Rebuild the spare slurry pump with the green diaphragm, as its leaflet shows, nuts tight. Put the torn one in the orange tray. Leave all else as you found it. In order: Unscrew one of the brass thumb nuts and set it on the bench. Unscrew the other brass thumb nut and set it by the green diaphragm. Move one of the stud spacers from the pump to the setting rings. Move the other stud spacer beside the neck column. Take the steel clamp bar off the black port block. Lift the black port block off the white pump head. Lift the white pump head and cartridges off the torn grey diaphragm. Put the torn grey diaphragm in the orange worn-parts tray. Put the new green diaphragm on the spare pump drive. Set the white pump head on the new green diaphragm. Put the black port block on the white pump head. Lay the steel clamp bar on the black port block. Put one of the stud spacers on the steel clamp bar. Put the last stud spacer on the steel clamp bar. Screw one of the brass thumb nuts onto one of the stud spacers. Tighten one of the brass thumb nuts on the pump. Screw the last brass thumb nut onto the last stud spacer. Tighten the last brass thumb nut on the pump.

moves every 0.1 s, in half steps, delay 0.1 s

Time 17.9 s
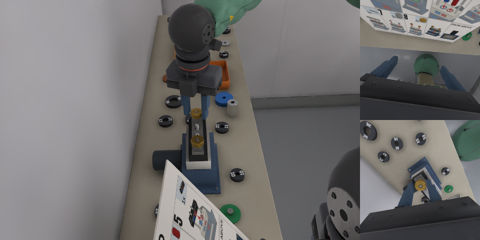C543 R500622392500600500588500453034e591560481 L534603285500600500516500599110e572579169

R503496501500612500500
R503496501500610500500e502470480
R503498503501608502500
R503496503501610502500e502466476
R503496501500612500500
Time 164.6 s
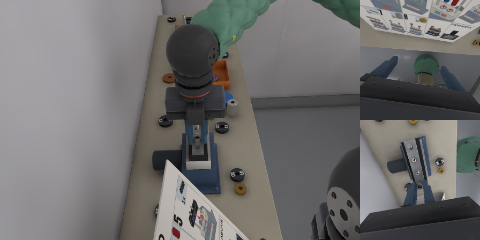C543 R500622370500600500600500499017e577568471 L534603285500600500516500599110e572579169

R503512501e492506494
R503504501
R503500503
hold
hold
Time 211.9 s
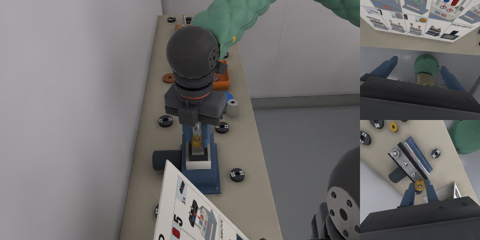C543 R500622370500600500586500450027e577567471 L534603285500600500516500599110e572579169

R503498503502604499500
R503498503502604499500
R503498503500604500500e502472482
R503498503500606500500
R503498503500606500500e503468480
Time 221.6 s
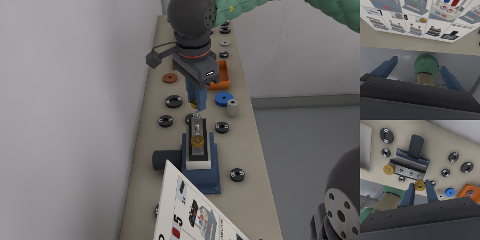C543 R500615392501600501448500585027e585579485 L534603284500600500516500599110e572579169

R504502501498500501500
hold
hold
hold
hold
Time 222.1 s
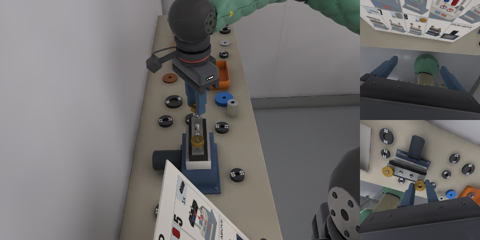C543 R500617392500600500448500585027e584580485 L534603284500600500516500599110e572579169

R503496503
hold
hold
R503496503
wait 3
R503506501
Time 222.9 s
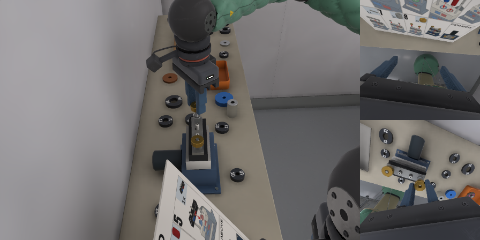C543 R501617392500600500448500585027e584580485 L534603285500600500516500599110e572579169

R503512501
R503514501
R501512502e492508494
R503510501e494504496
R503508503
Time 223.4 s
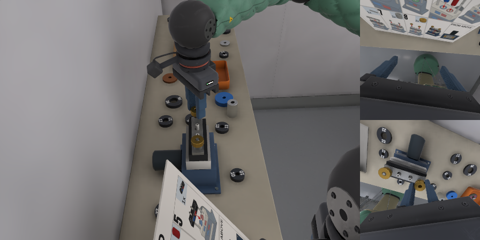C543 R500621392500600500448500585027e584581485 L534603285500600500516500599110e572579169

hold
hold
R503500501500544500500
R503500501500590500500e495490491
R503500501500604500500
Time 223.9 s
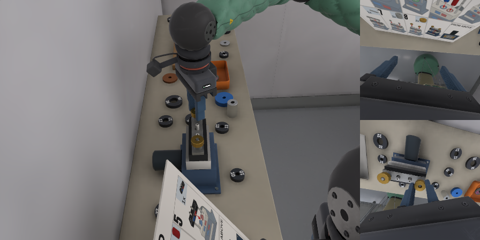C543 R500621392500600500459500591027e585581485 L534603284500600500516500599110e572579169

R503500501500606500500e499484492
R503500501500608500500
R503500501500606500500e499482492
R503500501500606500500
R503500503500608500500e499480490
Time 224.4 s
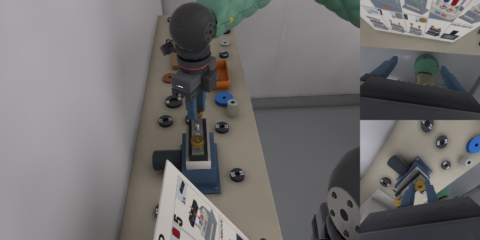C543 R500621392500600500563500578027e586575485 L534603285500600500516500599110e572580169

R503500503500608500500
R503500503500606500500e498480488
R503500501500608500500
R503500501500610500500e497478486
R503500501500608500500
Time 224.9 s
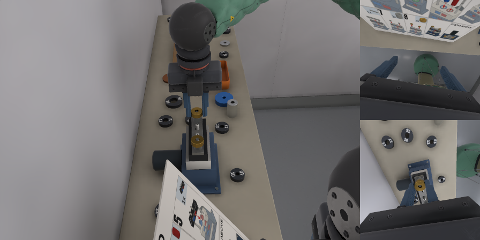C543 R500621392500600500599500487027e588568483 L534603285500600500516500599110e572579169

R503500503500606500500e500478487
R503500503500606500500
R503500503500606500500e498474484
R503500501500606500500
R503500501500608500500e500472481
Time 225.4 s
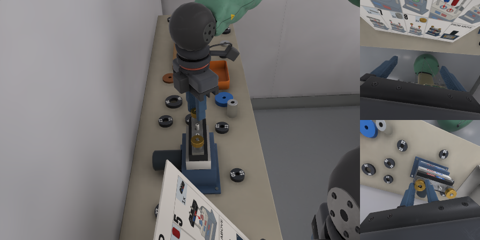C543 R500621392500600500551500414027e591560481 L534603284500600500516500599110e572579169

R503500501500608500500
R503500501500608500500
R503500501500606500500e499470479
R503500501500608500500
R503500501500608500500e501466474
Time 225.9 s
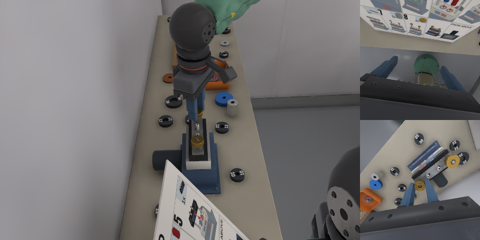C543 R500621392500600500454500411027e593551477 L534603285500600500516500599110e572579169

R503500501500604500500
R503500501500604500500
R503500501500608500500e501464468
R503500501500606500500
R503500501500600500510
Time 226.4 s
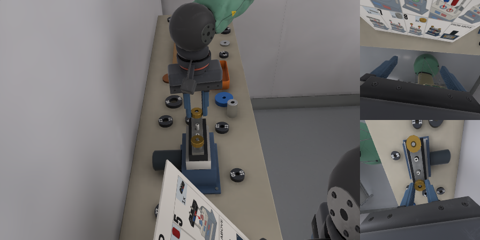C543 R500621392500600500400500492027e597540471 L534603285500600500516500599110e572580169

R503500501500562500507
R503500501500520500500
hold
hold
hold
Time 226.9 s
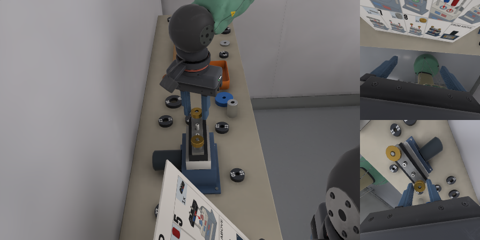C543 R500622392500600500408500539034e598535467 L534603285500600500516500599110e572580169

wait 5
R503498501
hold
hold
R503498501500456500500e483522506
R503496501500410500500
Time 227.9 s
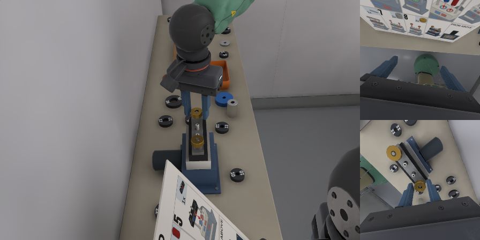C543 R500622392500600500408500538034e598535467 L534603285500600500516500599110e572580169

R501496504498394501500
R501496502498390501500e476550523
R503496501500390500500
R504496499500392500500
R503496501500394500500e477544514
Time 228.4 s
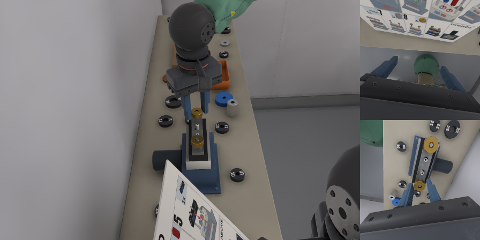C543 R500621392500600500415500447034e595546474 L534603285500600500516500599110e572580169

R501498504500394500500
R503498501498390501500e479540512
R503498501498390501500
R503498501500390500500
R503500501500392500500e480538505
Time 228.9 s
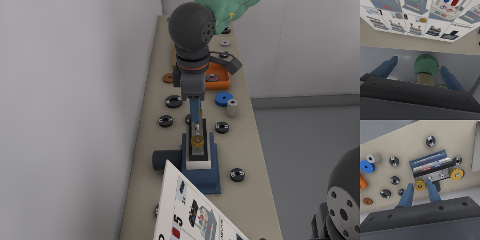C543 R500621392500600500501500400034e592556479 L534603285500600500516500599110e572579169

R503498501500390500500
R503496501500392500500
R503496501498392501500e483536506
R503498501498392501500
R503498503500392500500e484532502
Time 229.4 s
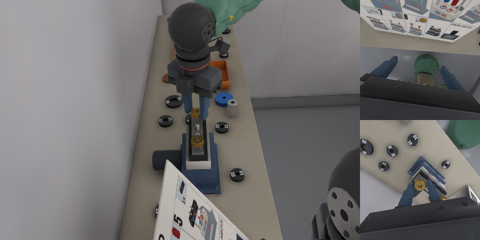C543 R500621392500600500586500449034e589565482 L534603284500600500516500599110e572579169

R503500501500392500500
R503498501500390500500e483530500
R503498501500394500500
R503496501500392500500
R503498501500392500500e485530499
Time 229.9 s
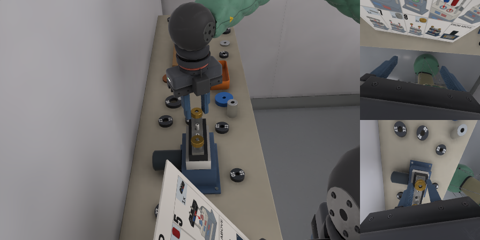C543 R500621392500600500588500548034e587572484 L534603285500600500516500599110e572579169

R503498501500390500500
R503498501500390500500e484528497
R503498501500392500500
R503498501500398500500e486524496
R503498501500438500500
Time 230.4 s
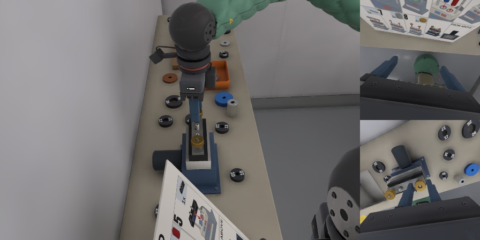C543 R500621392500600500505500600034e585579485 L534603284500600500516500599110e572579169

hold
R503498501500498500500
R503496501500500500466
hold
hold
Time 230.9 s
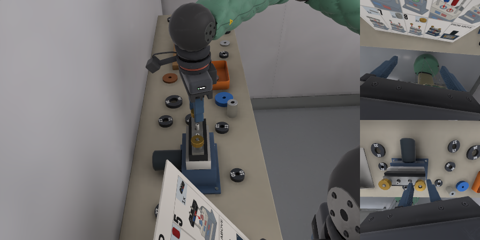C543 R500621392500600500477500597034e585580485 L534603284500600500516500599110e572580169

hold
R503498501500508500500
R503498501500546500500
R503498501500588500500e497488492
R503498501500606500500
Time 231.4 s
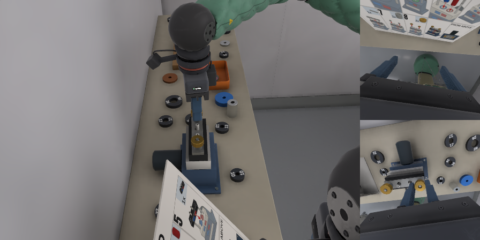C543 R500621392500600501501499600027e585580485 L534603285500600500516500599110e572580169

R503498501500610500500e499482492
R503498501500608500500
R503498501500610500500e499480490
R503498501500612500500
R503498501500610500500e499480490
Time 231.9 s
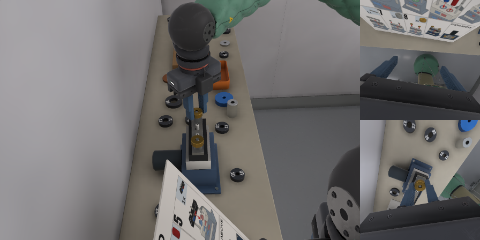C543 R500621392500600500581499558027e587573484 L534603285500600500516500599110e572580169

R502498499500612500500
R502498499500610500500e500478487
R502498499500612500500
R502498499500610500500e500476487
R502498499500612500500
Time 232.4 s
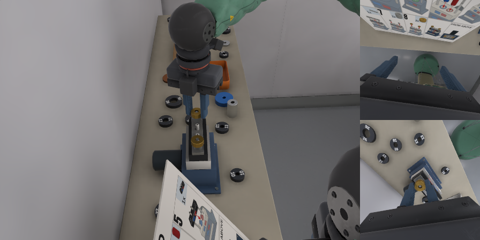C543 R500621392500600500591500459027e589566482 L534603285500600500516500599110e572580169

R500498500500610500500e498474484
R500498500500612500500
R500498500500612500500
R500498500500610500500e502470480
R500498500500608500500
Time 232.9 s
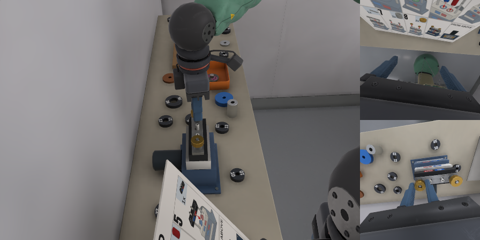C543 R501622392500600500500500400027e591558480 L534603285500600500516500599110e572579169

R501498502501612502500
R501498502501612502500e500466477
R501498502500612500500
R501498502500608500500e500464470
R501498502502610499500
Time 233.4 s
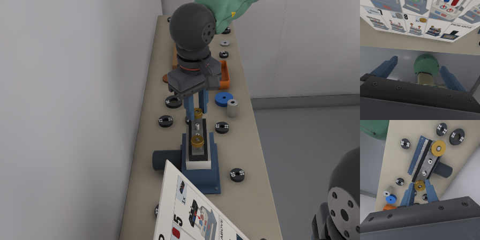C543 R500622392500600499413500451027e595547475 L534603284500600500516500599110e572579169

R501498502502610499500
R501498502500612500500e501460461
R501498502500604500510
R501498502500564500507
R501498502500522500500
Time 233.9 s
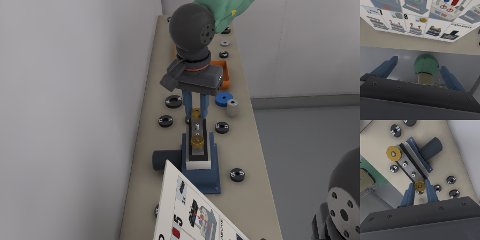C543 R500622392500600500410500545027e598535467 L534603284500600500516500599110e572580169

hold
hold
hold
hold
hold
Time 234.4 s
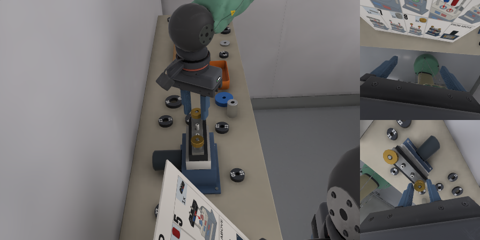C543 R500622392500600500413500548034e598534466 L534603285500600500516500599110e572580169

hold
R503498503500452500500
R505496502500406500500
R504498505500390500500e476552528
R503498501500388500500
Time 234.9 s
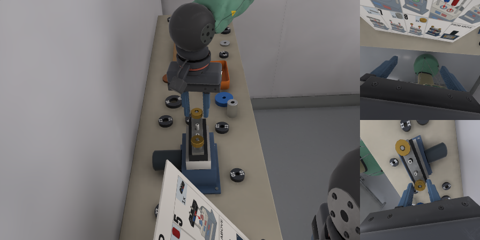C543 R500621392500600500401500516034e597539470 L534603284500600500516500599110e572580169

R503498501500390500500
R503498501500390500500e477546519
R503498501498390501500
R503498501498390501500
R503498501500390500500e478542510
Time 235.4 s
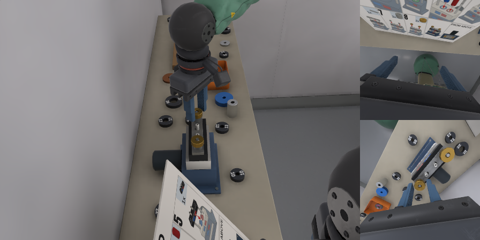C543 R500621392500600500445500416034e594550477 L534603284500600500516500599110e572579169

R503496501500390500500
R503496501500392500500e481538507
R503500501500390500500
R503498501498390501500e481538507
R503498501498388501500
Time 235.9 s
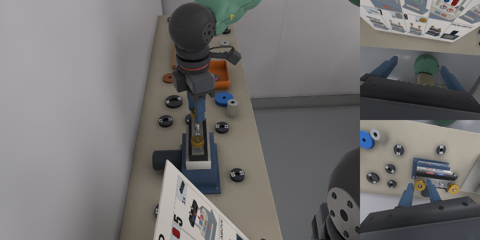C543 R500622392500600500545500411034e591560481 L534603284500600500516500599110e572580169

R503498501500388500500e482534504
R503500501500390500500
R503498501500388500500e484534502
R503498503500390500500
R503496503500392500500e484532502
